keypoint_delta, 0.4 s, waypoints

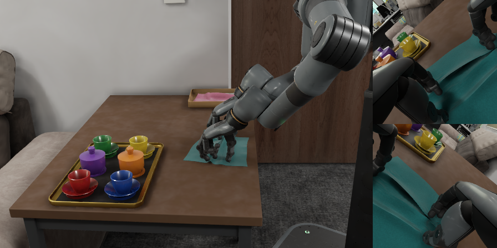R 103 567 1264, -2 100 -4, -99 -1 15, 30, tips 16 19 124, 25 60 125, 6 72 124, -13 40 67. L 71 567 1112, -1 100 4, 95 2 -32, 36, tips 17 -14 124, 24 -57 125, 6 -76 125, -13 -40 67. Base. Camera 584, -2 38 92, 100 4 0

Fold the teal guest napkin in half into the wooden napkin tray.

R505504499477500503521500497t501510500i499493500m500500500r500500500 L505503498494500504512501497t501492499i499509499m500503500r500500500 B500500500
